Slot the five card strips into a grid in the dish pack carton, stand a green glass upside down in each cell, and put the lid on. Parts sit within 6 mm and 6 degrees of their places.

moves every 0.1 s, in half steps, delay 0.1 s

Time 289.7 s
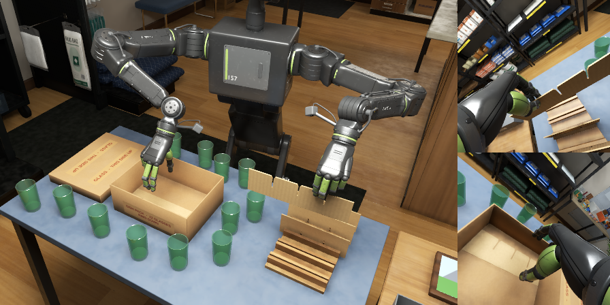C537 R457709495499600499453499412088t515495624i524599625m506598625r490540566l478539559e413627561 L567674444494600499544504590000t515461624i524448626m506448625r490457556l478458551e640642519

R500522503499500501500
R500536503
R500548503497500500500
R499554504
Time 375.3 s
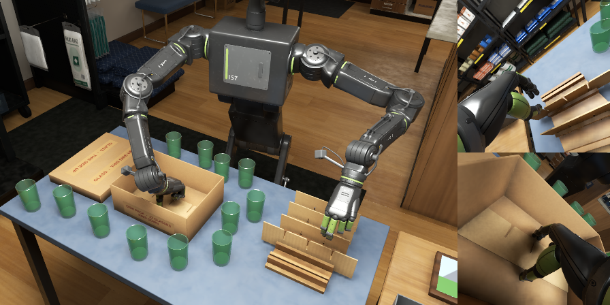C537 R462741500501600502546497589088t515495625i524598626m507598625r490540566l478539560e436655540 L578705440498600495549505587020t515471624i523436625m507436626r490460566l478461560e644652525

hold
R499504510497500497500t500501500
hold
hold
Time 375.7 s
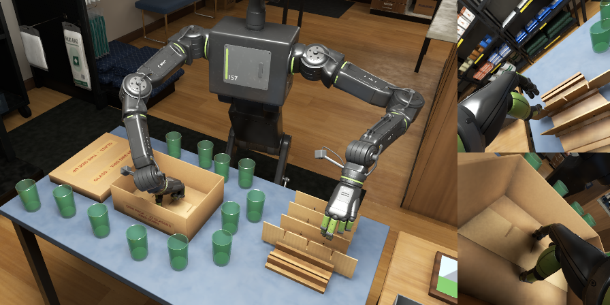C537 R462741500503600501546498589088t515495624i524598626m506598625r490540566l478539560e435654541 L578705440498600495549505587020t515471624i523436625m507436626r490460566l478461560e644652525

R500506508t500501501
hold
hold
hold
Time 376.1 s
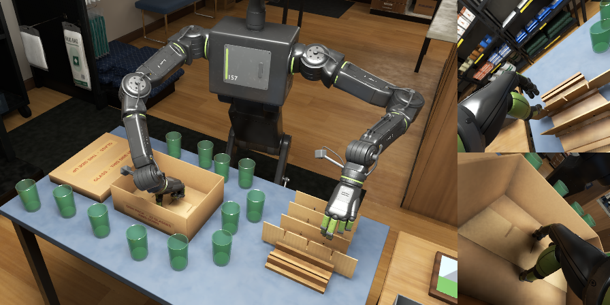C537 R462741500503600501546498589088t515495624i524598626m506598625r490540566l478539560e435654541 L578705440498600495549505587020t515471624i523436625m507436626r490460566l478461560e644652525

hold
Rt500512500i500489500m500488501
hold
R497504509t500512500i500490499m500487500
R497506509i500490500m500488500
Rt500499500i500502500m500488500
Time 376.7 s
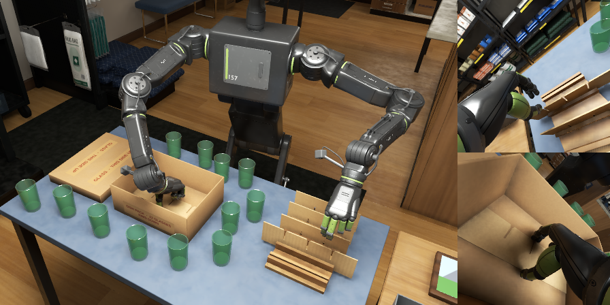C537 R462741500503600501546498589072t515501624i524588625m506589625r490540566l478539560e435654541 L578705440498600495549505587020t515471624i523436625m507436626r490460566l478461560e644652525

R497506509500500500500t500506501i500499500m500499500r500500499l501500499
R497506509t500510501i500498500m500499500r500500497l501500497
hold
Rr500500497
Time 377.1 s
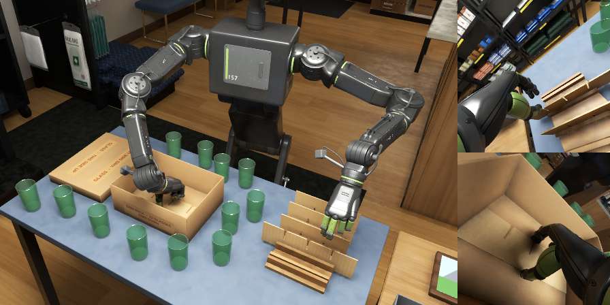C537 R462741500503600501546498589072t515501624i524588625m506587625r490540565l479539559e435654541 L578705440498600495549505587020t515471624i523436625m507436626r490460566l478461560e644652525

Rr500500497l500500497
R499504510
Rt501508500m500497499r500500497
Rt500509500m500498499r500501498l500501498
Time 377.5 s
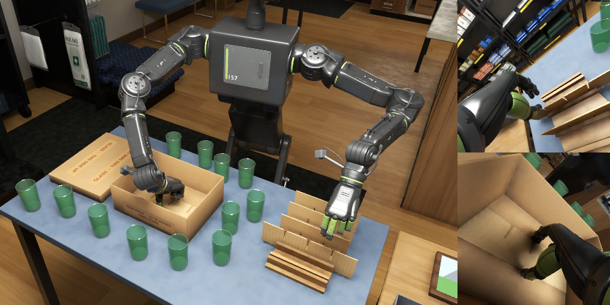C537 R462741500503600500546498589071t515502624i524588625m506588625r490540562l479539555e435654541 L578705440498600495549505587020t515471624i523436625m507436626r490460566l478461560e644652525

R499506510
hold
Ri499496500m500498500r500501499l500501499
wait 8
R499500507
R499502510
R499500510t501508500i500496500m500497500r500501499
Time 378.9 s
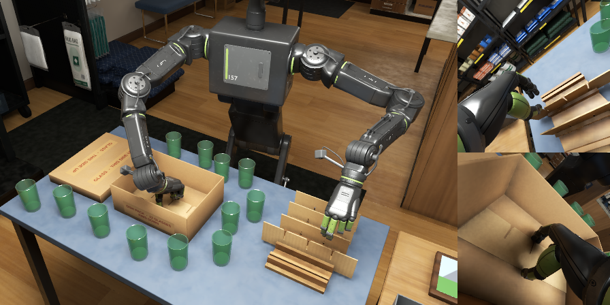C537 R462740500503600501546498589066t515505624i523586625m506587625r490541559l478541553e435654541 L578705440498600495549505587020t515471624i523436625m507436626r490460566l478461560e644652525

R499496510
R499494510t501507500i500497500m500497500
R499492507
R497490506t500504500
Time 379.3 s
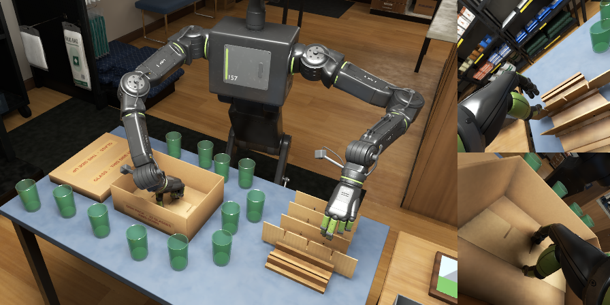C537 R462740500503600501546498589060t515509624i523585625m506584625r490542558l478541553e434654541 L578705440498600495549505587020t515471624i523436625m507436626r490460566l478461560e644652525

R499490507
R499492507
R499494507
hold
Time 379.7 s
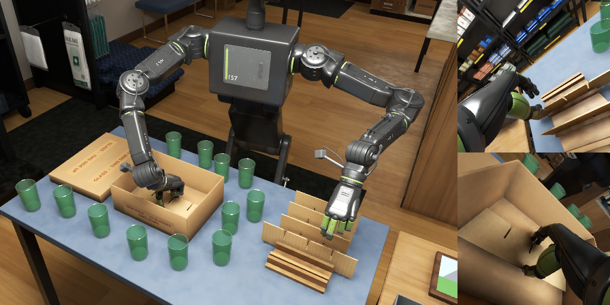C537 R462738500503600501546498589059t515510624i524585625m506583625r490542558l478541553e433652541 L578705440498600495549505587020t515471624i523436625m507436626r490460566l478461560e644652525

hold
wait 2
R499500507500502500500
R499498507
hold
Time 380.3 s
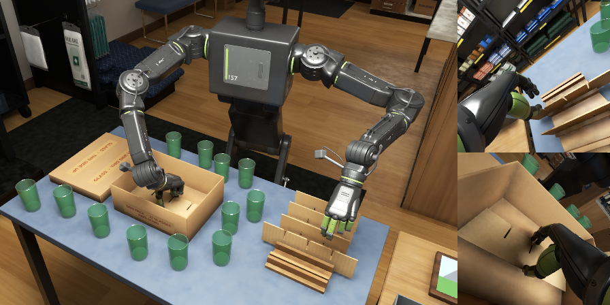C537 R461737500503600501547498588059t515510624i524585625m506583625r490542558l478541553e433652541 L578705440498600495549505587020t515471624i523436625m507436626r490460566l478461560e644652525

R499496507
R499496507500502500500
R499492507
R497486509
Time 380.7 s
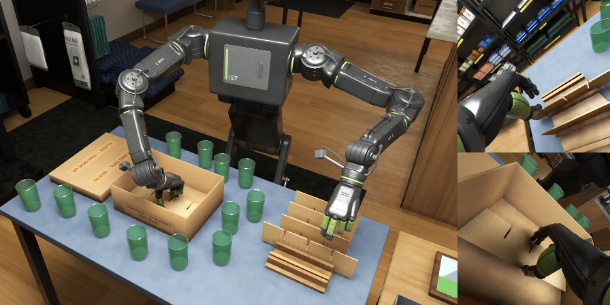C537 R462736500504600501548497588059t515510624i524585625m506583625r490542558l478541553e432651542 L578705440498600495549505587020t515471624i523436625m507436626r490460566l478461560e644652525

R497480506
R497476506
R499474507
R500474506
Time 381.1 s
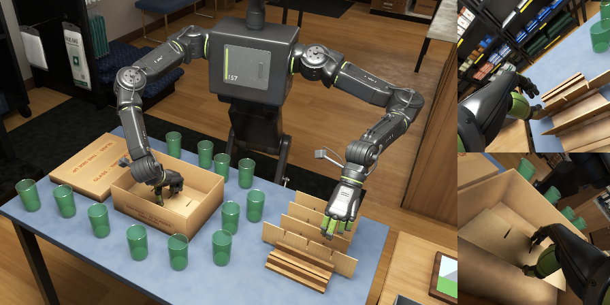C537 R461732500504600501548497588059t515510624i524585625m506583625r490542558l478541553e431648542 L578705440498600495549505587020t515471624i523436625m507436626r490460566l478461560e644652525

R500474506
R499474507
R499474507
R497474506
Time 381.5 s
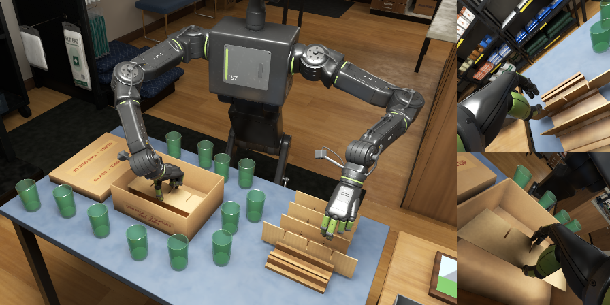C537 R461726500504600501548497588059t515510624i524585625m506583625r490542558l478541553e429645543 L578705440498600495549505587020t515471624i523436625m507436626r490460566l478461560e644652525

R500474506
R500474506
R499474504
R499474507
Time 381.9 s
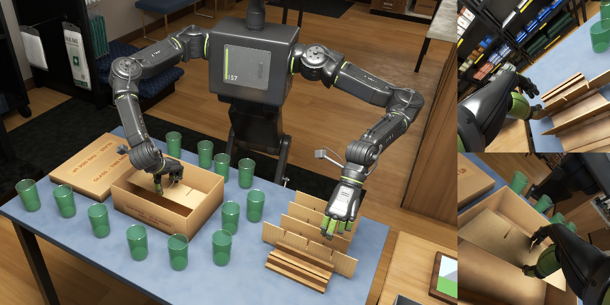C537 R461720500503600501548498588059t515510624i524585625m506583625r490542558l478541553e428641544 L578705440498600495549505587020t515471624i523436625m507436626r490460566l478461560e644652525

R499474507
R499474504
R499476504
R500476506
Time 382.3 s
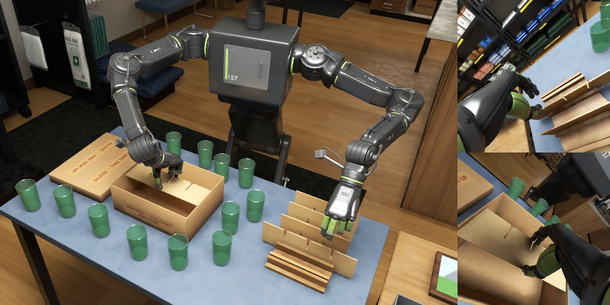C537 R461714500503600501548498588059t515510624i524585625m506583625r490542558l478541553e427638545 L578705440498600495549505587020t515471624i523436625m507436626r490460566l478461560e644652525

R500474506
R500474506
R497474506
R497476506
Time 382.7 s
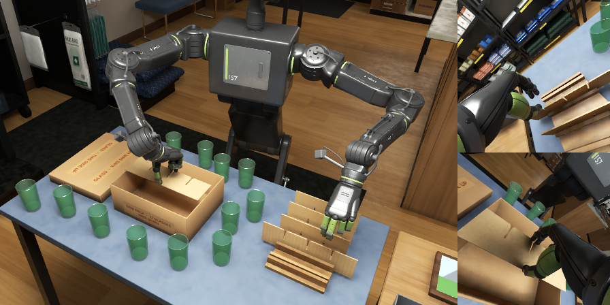C537 R461708500503600501548498588059t515510624i524585625m506583625r490542558l478541553e426635545 L578705440498600495549505587020t515471624i523436625m507436626r490460566l478461560e644652525

R500480506
R500486506
hold
hold
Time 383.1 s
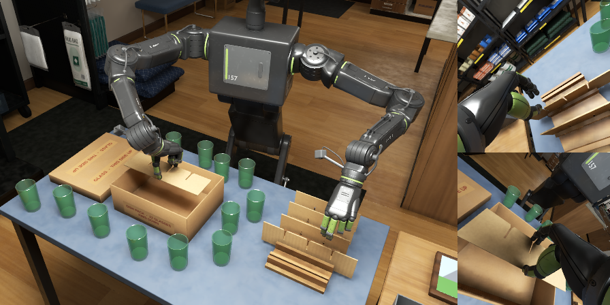C537 R461704500503600501548498588059t515510624i524585625m506583625r490542558l478541553e426633546 L578705440498600495549505587020t515471624i523436625m507436626r490460566l478461560e644652525

hold
R497490506 L492492509499504501500
R500476506 L482482513497510503500
R500460506 L474470519494514506500
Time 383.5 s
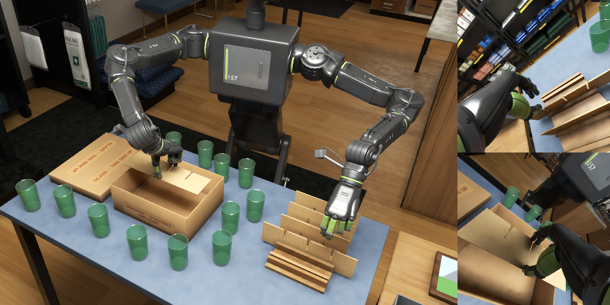C537 R461702500503600501548498588059t515510624i524585625m506583625r490542558l478541553e426632546 L577704441497600495551506586020t515471624i523436625m507436626r490460566l478461560e644652525

R499452507e524486484 L465464525495518509500
R500448506 L462462525495520509500
R500448506499502499500 L461462524495522509500
R502452504500504497500 L462464522495522509500
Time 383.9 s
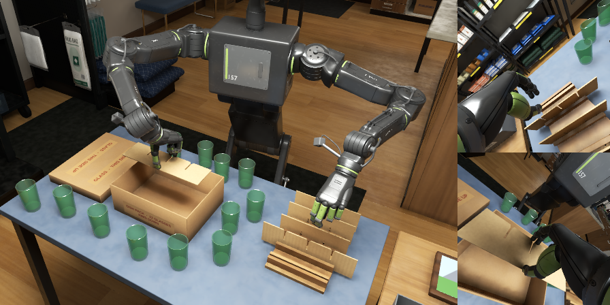C537 R461691500503600501548498588059t515510624i524585625m506583625r490542558l478541553e425625548 L569696445491599491562513578020t515471624i523436625m507436626r490460566l478461560e645650526

R504456504501506496500 L461462524495520509500
R510468501504512490500 L462462525495520509500
R514480500507518484500 L462462525495520509500
R517486497508522480500 L461462524495520509500
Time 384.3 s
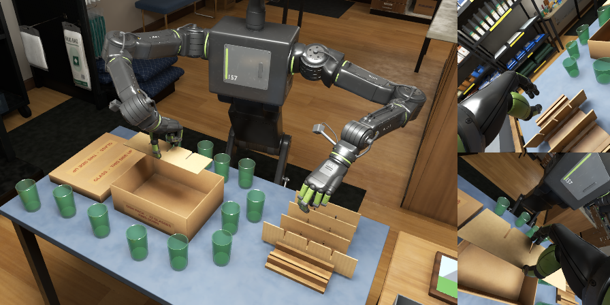C537 R463683500507600502552495585059t515510624i524585625m506583625r490542558l478541553e425623549 L562688449484598490571519568020t515471624i523436625m507436626r490460566l478461560e644650526

R517486497507524479500 L461462524495520509500
R518488498505524480500 L461462524496522510500
R520488499507524481500 L461462524496522510500
R518488498508524480500 L464462524493520510500
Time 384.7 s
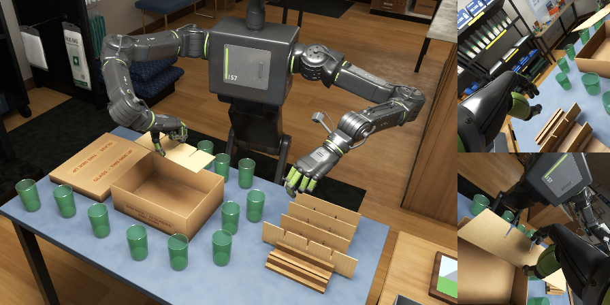C537 R468679498523597504564481574059t515510624i524585625m506583625r490542558l478541553e423626550 L553680453475596489579526555020t515471624i523436625m507436626r490460566l478461560e643650524

R518488498507524479500 L464462524495520509500
R518488498507522479500 L461462524495520509500
R518488498508522480500 L461464524495520509500
R518488498508524480500 L462462522495520509500
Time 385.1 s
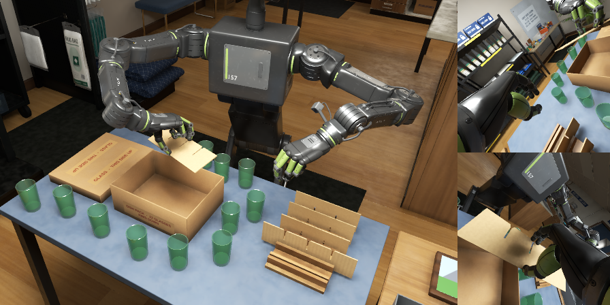C537 R473675496541591505573465559059t515510624i524585625m506583625r490542558l478541553e419631552 L543670458466594490585535539020t515471624i523436625m507436626r490460566l478461560e640651520

R520488499505524480500 L462462522495520509500
R520488499505524480500 L461462524495520509500
R518488498508524480500 L462462522495520509500e456508459
R518486498508524480500 L464462524495520509500
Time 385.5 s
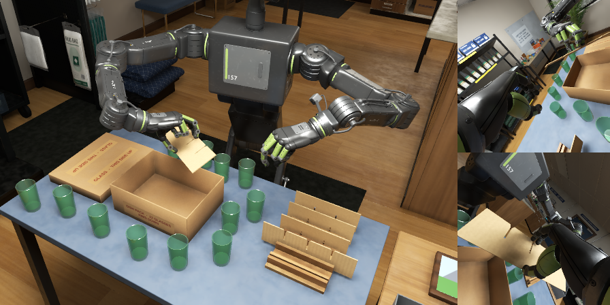C537 R478672495554584501576451543059t515510624i524585625m506583625r490542558l478541553e415635556 L535661463459591492588542523020t515471624i523436625m507436626r490460566l478461560e635651515

R520488499507524479500e505520491 L462462522496520510500
R521488498507524479500e505520491 L462462522495522511500
R520488497505524480500e504528493 L462464522493522510500
R520488499507522479500 L462462522495520509500
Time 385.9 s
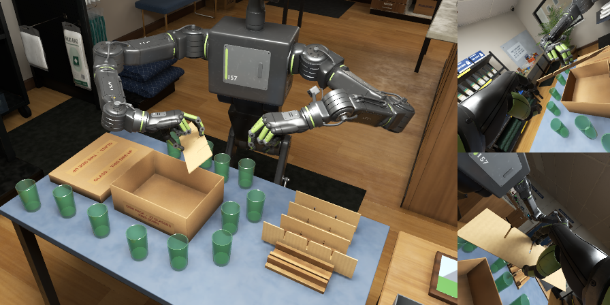C537 R483669493566575494573437526059t515510624i524585625m506583625r490542558l478541553e412637561 L526653467452587496587549507020t515471624i523436625m507436626r490460566l478461560e629652510

R520490499508522480500 L461462524495520509500
R521488498507524481500 L461462524495520509500
R523488499507524481500 L462462522495520509500
R520488499507524479500 L462462522495520509500
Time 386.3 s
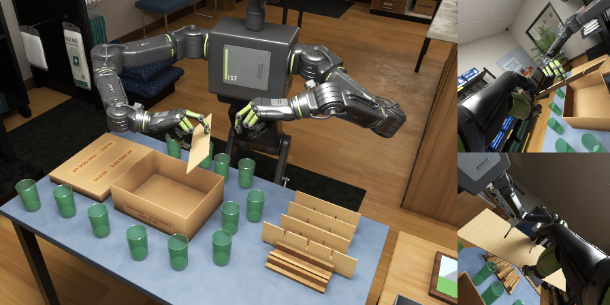C537 R487666491574566487567427511059t515510624i524585625m506583625r490542558l478541553e409641564 L518645471447585500584553493020t515471624i523436625m507436626r490460566l478461560e623653505

R520490499507522479500 L464468524495518509500
R517492500504518484500 L465484519496514507500
R513494501503512491500 L468504514497510506500
R506496503501506496500 L469524509
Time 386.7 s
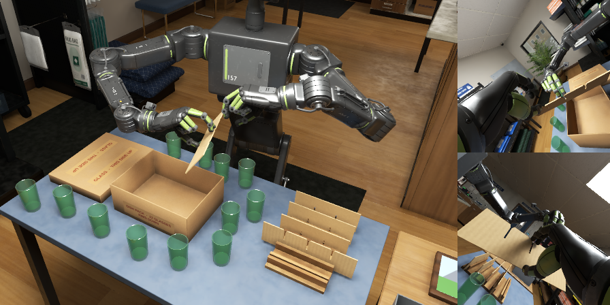C537 R492663490580555477556417497059t514510624i524585625m506583625r490542558l478541553e407646569 L509639476442581505579558479020t515471624i523436625m507436626r490460566l478461560e612653500

L470536505
L476534505500500500500
L483526506e470510491
L493514504
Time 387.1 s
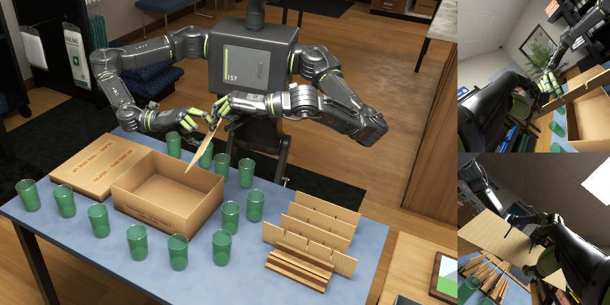C537 R492662490580554476555417495059t514510624i524585625m506583625r490542558l478541553e407646569 L503645476441581506578559478020t515471624i523436625m507436626r490460566l478461560e609656499

hold
hold
hold
L499504501499500501500
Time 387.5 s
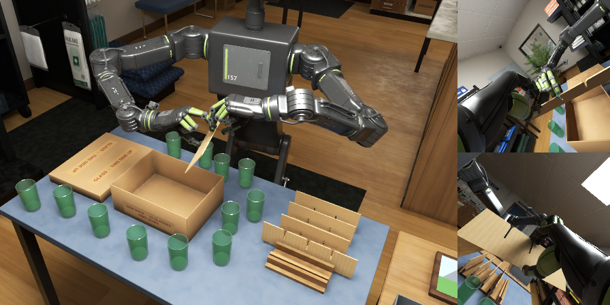C537 R492662490580554476555417496059t514510624i524585625m506583625r490542558l478541553e407646569 L502647477441581506578558478020t515471624i523436625m507436626r490460566l478461560e609656500

L494510500
L493516499497500503500
L491520497499502504500
L489522497499502504500
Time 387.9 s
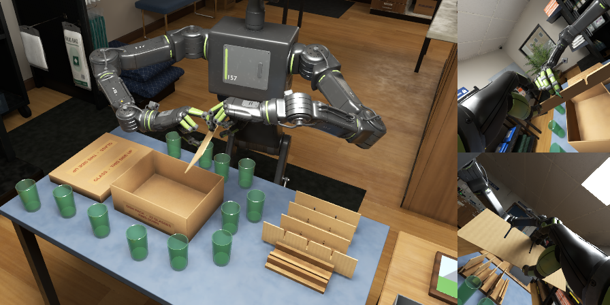C537 R492662490580554476555417496059t514510624i524585625m506583625r490542558l478541553e407646569 L500650475440579505577560477020t515471624i523436625m507436626r490460566l478461560e608659500

L487520499
L487518502
L487518505t500495500i500505500m500506500
L490516505
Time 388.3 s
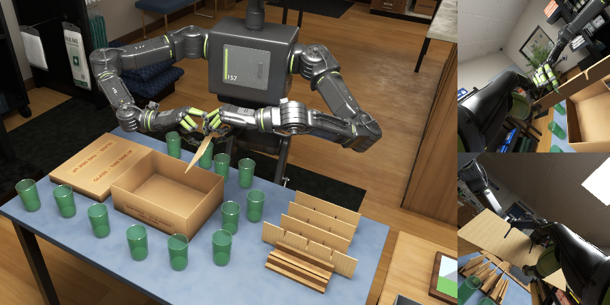C537 R492662490580554476555417496059t514510624i524585625m506583625r490542558l478541553e407646569 L497654475439579505576560476018t515470624i524437625m507437626r490460566l478461560e606662500

L493512504t500495500i500505500m500506499
L496508504t500495500i500505500m500506499
L499504504t500495500i500505500m500506500
Lt500495500i500505500
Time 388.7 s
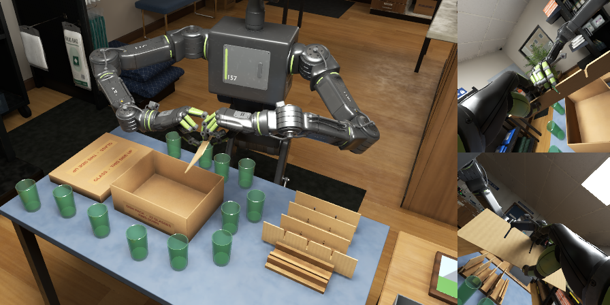C537 R492662490580554476555417496059t515510624i524585625m506583625r490542558l478541553e407646569 L496656475439579505576560476004t515464625i524444626m507445625r490460566l478461560e605662500

Lt500495500i500506500m500504500
Lt500498499i500501499m500502499
Lt501493497i499502498m499504497r500500499l501500498
Lt501488495i499504497m499505496r500500497
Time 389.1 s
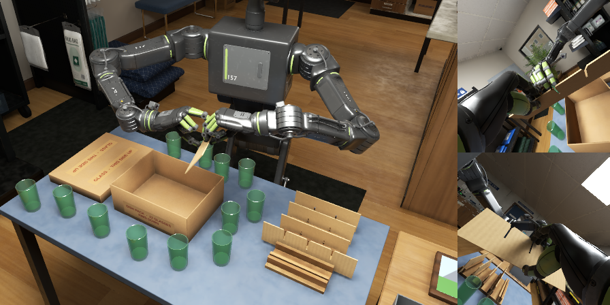C537 R492662490580554476555417496057t515511624i523584625m506583625r490542558l478541553e407646569 L496656475439579505576560476000t515462625i524447625m507447625r490460566l478461560e605662500

Rt501506500i500495500m500496500 Lt501487495i499505498m499506497l501500497
Ri500495500 Lr500500497
Rt500505500i500495500m500496500 Lr500500497l501500497
Ri500496500m500497500 Lr500500497
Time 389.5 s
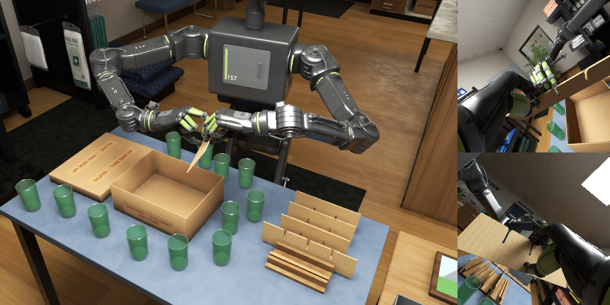C537 R492662490580554476555417496048t515517624i523579625m506579625r490542558l478541553e407646569 L496656475439579505576560476000t515461624i524447625m506447625r490460562l479461556e605662500

Lr500500497l500500498
Lr500500497l500500498
Rt500499500r500499502l501499502
R503500506r500498508l501498507 L503502506r500499498l500499498
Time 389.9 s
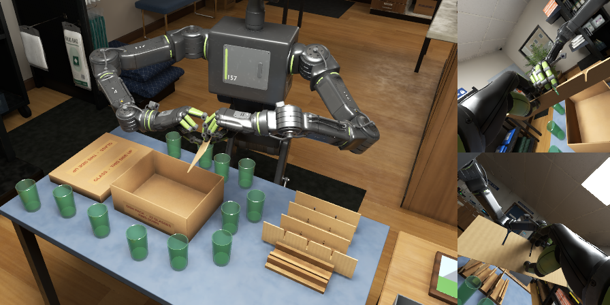C537 R492662490580554476555417496044t515518624i523578625m506577625r490542558l478541553e407646569 L496656475439579505576560476000t515461624i524447625m506447625r491460559l479461554e605663500

hold
Rt500499500 L506500503
L507498501r499499499l500499499
Ri500498500 L507500501499498501500
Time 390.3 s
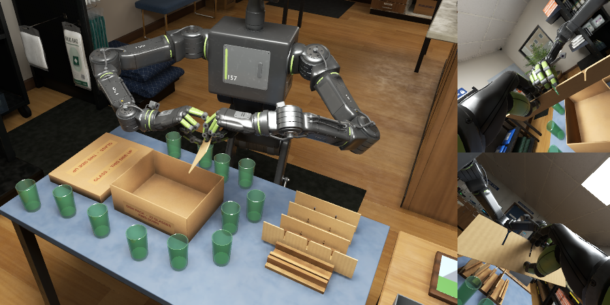C537 R492662490580554476555417496045t515517624i524578625m506577625r490540566l479539560e407646570 L496656475439579505576560476000t515461624i524447625m506448625r491459558l479460552e606663500

hold
L503500503r500499499l500499499
hold
hold
hold
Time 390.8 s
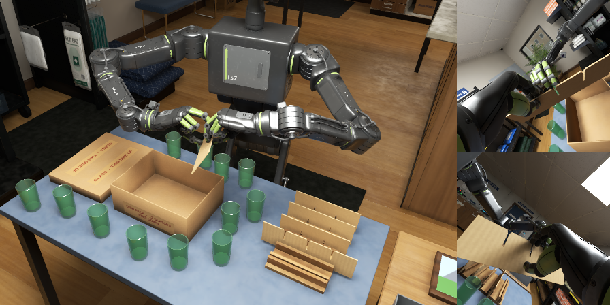C537 R492662490580554476555417496045t515517624i524577626m506577625r490540566l479539560e407646570 L497656475438579504576561476000t515461624i524447625m506448625r490458556l478458551e606663500

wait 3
Ri501498499
L503500503
hold
hold
Ri499501501 L503500503
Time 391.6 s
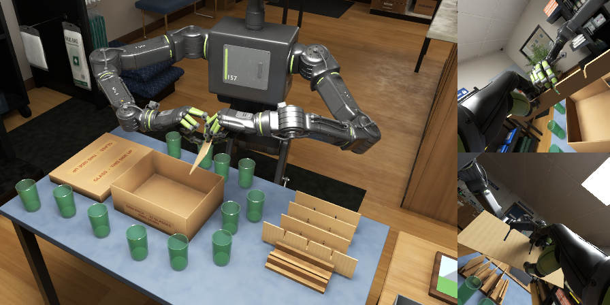C537 R492662490580554476555417496045t515517624i525575625m506577625r490540566l479539560e407646570 L497656475438579504576561476000t515461624i524447625m506448625r490458556l478458551e606663500

hold
Rt500497500i499504500m500502500
Rt500485500i500515500m500514501
Rt500480500i500520500m500519501
Rt500484500
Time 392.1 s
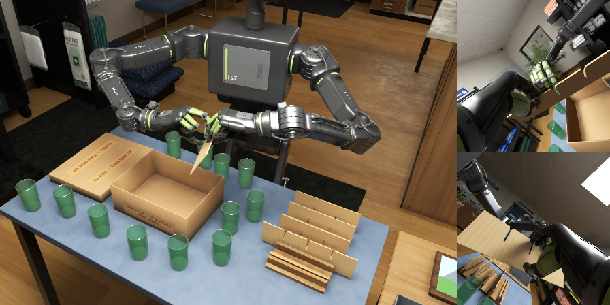C537 R492662490580554476555417496053t515513624i524581625m506581625r490540566l479539560e407646570 L497656475438579504576561476000t515461624i524447625m506448625r490458556l478458551e607663500

hold
hold
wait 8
R500500503
R492496506
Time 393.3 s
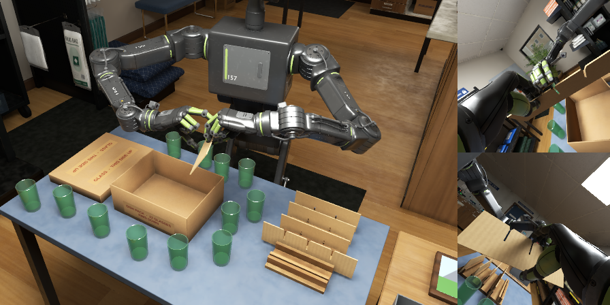C537 R492662490580554476555417496085t515497624i524597625m506596626r490540566l479539560e407646570 L497656475438579504576561476000t515461624i524447625m506448625r490458556l478458551e607663500

R482488510
R472480515
R464474515
R461472515
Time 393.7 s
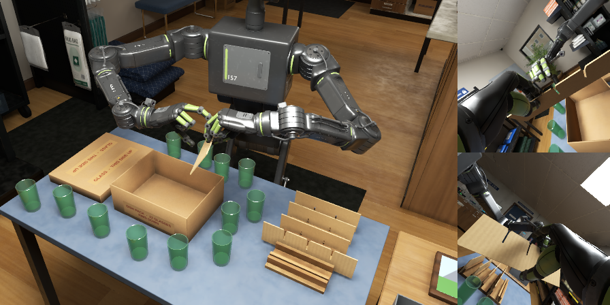C537 R488660491580554476555417496085t515497624i524597625m506596626r490540566l479539560e405645572 L497656475438579504576561476000t515461624i524447625m506448625r490458556l478458551e607663500

R461474515
R468478514
R476484511
R487492507
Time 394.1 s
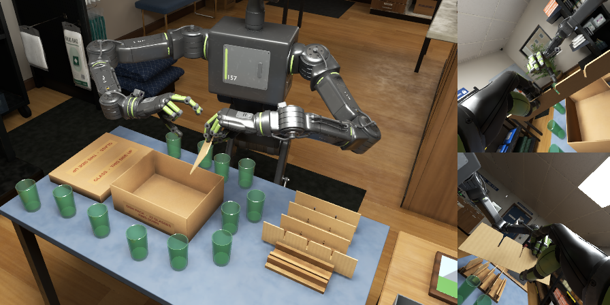C537 R479653494580554476555417496085t515497624i524597625m506596626r490540566l479539560e402641578 L497656475438579504576561476000t515461624i524447625m506448625r490458556l478458551e607663500

hold
hold
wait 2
R504500504
R507500504
